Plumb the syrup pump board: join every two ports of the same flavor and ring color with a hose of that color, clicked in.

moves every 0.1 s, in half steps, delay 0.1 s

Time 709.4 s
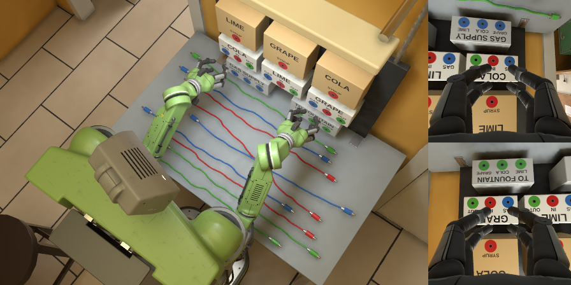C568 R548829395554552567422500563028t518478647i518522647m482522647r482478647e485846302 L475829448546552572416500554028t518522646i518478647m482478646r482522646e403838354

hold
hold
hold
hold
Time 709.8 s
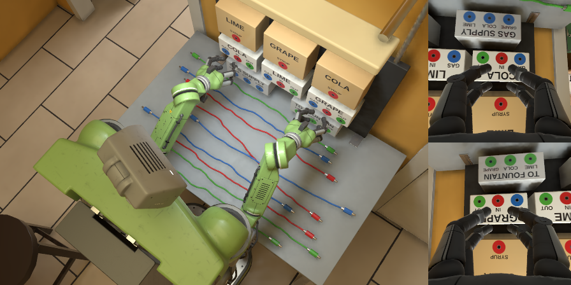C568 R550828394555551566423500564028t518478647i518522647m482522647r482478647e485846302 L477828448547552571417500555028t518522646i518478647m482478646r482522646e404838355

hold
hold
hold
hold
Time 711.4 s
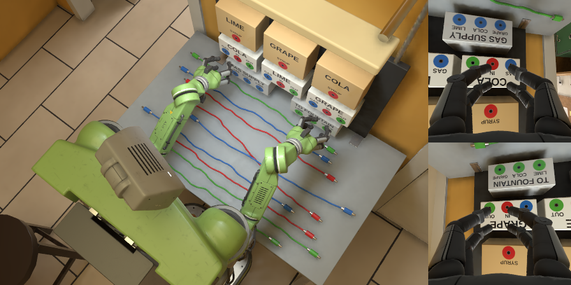C568 R554834388561553559431500572028t518478647i518522647m482522647r482478647e484847299 L473834452538554575411501545028t518522646i518478647m482478646r482522646e404839355

R552552444494558510500 L435562557488448504500
R562552450494558510500 L430556564488446502500
R571550460495560511500 L432546565488444502500
R577548471497560512500 L435534568489442500500
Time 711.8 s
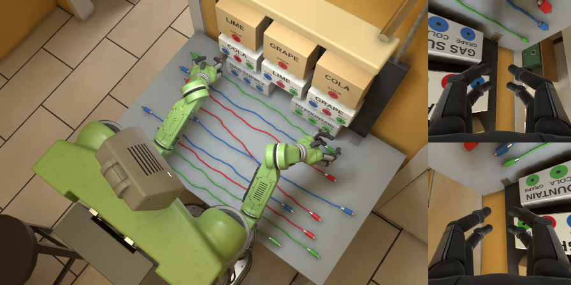C568 R568847374575561525469500595028t518478647i518522647m482522647r482478647e487847304 L458848466504561579400500505028t518522646i518478647m482478646r482522646e410839363

R582544480497558512500 L436528571487442499500
R583542487498556510500 L444530572488444497500
R580538494501554509500 L452534569490448498500
R571534495502548510500 L463536563493454497500
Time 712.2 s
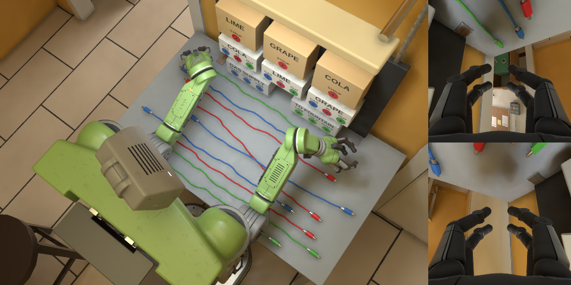C568 R585857370573567492511500599028t518478647i518522647m482522647r482478647e499842319 L444856481474568569407500464028t518522646i518478647m482478646r482522646e419834379

R562530496503542508500 L471536553493460495500
R552528496502530505500 L478536543495470496500
R543526496503520503500 L482534532497480497500
R529524497501510503500 L487528521
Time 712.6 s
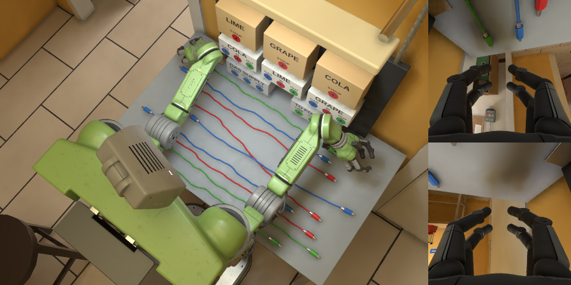C568 R598864369565571473538500593028t518478647i518522647m482522647r482478647e510836328 L438864492459571556419500441028t518522646i518478647m482478646r482522646e424830391

R517518496 L494520510500498500500
R505510498 L497510503
L498502499
hold
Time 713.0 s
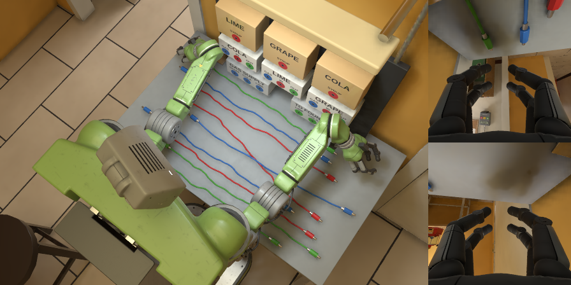C568 R601868369564572472540501591028t518478647i518522647m482522647r482478647e511836329 L437868494457572555421500439028t518522646i518478647m482478646r482522646e424830393

R500500500
hold
hold
hold
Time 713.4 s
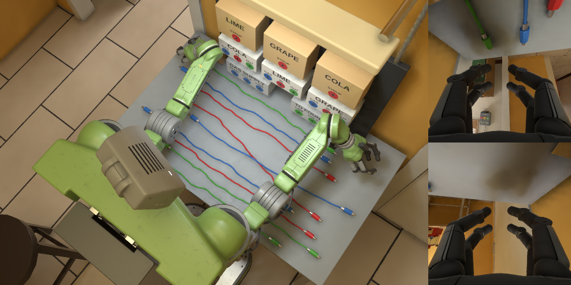C568 R601868369564572472540501592028t518478647i518522647m482522647r482478647e511836329 L437868494457572555421500439028t518522646i518478647m482478646r482522646e424830393

L501512498506502502500t500498500i500503500m500502500r500498500
L503528499510502506500t500496499i500507498m500507498r500493498
L509540504515502511500t500483494i500525490m500524490r500476490
L516540513518502514500t500497499i500505498m500505499r500495499
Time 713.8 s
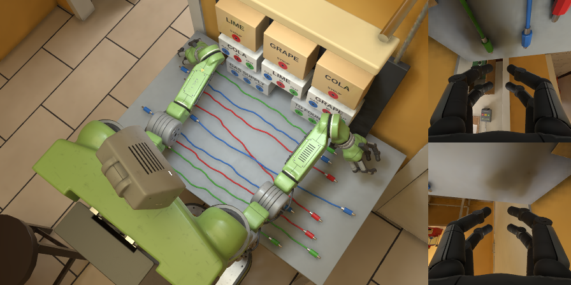C568 R601868369564572472540500592028t518478647i518522647m482522647r482478647e511836329 L438873495455566560420500440013t518515645i518487644m482487644r482513644e425833391

L518538518518504514500t500488496i500517494m500516494r500484494
L520534519515504511500t500508503i500487505m500488505r500512505
L514534514
L508532508t500509503
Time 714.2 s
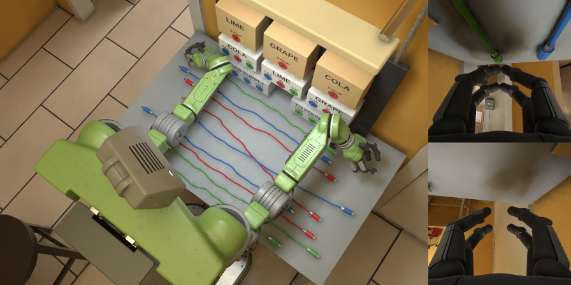C568 R601868369564572472540500592028t518478647i518522647m482522647r482478647e511836329 L442881499451556567419500441013t518515645i518487645m482486645r482514645e429836393

L502526501
L500516500
L498508499
hold
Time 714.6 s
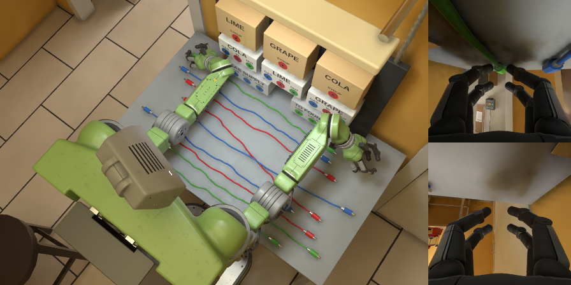C568 R601868369564572472540500592028t518478647i518522647m482522647r482478647e511836329 L442885500451556567419500441022t518519646i518481646m482481646r482519646e430836394

L499500497
Lt500498500i500502500m500502500r500498500
Lt500496500i500504500m500504500r500496500
hold
Lt500496500i500504500m500505500r500496500
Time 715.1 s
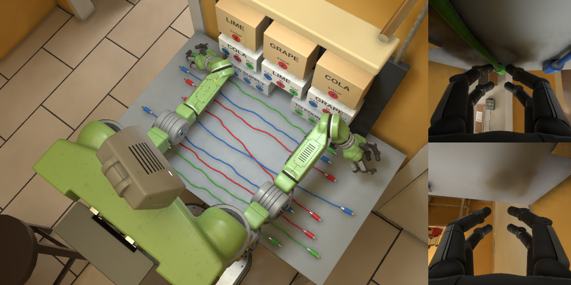C568 R601868369564572472540500592028t518478647i518522647m482522647r482478647e511836329 L442885499451556567419500441018t518516646i518483647m482484646r482516646e430836394

Lt500501500i500505500m500504500r500496500
Lt500484493i500525489m500523489r500477489
Lt500467480i500545469m500542469r500458469
Lt500462474i500548461m500543463r500457463
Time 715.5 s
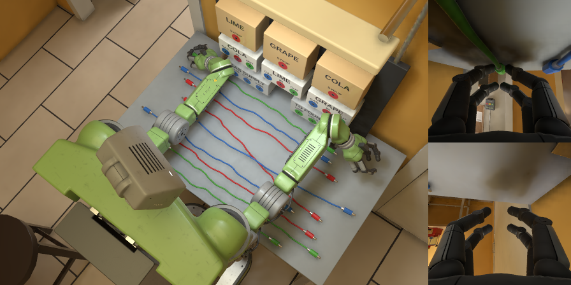C568 R601868369564572472540500592028t518478647i518522647m482522647r482478647e511836329 L442885499451556567419500441012t518515646i518487645m482495642r482505642e430836394

Lt500461473i500547461m500540465r500460465
Lt500465477i500544468m500536472r500464472
Lt500470483i500538476m500530480r500470480
Lt500476488i500530484m500523487r500477487
Lt500478490i500527487m500520490r500480490
L500496496m500520489r500480489
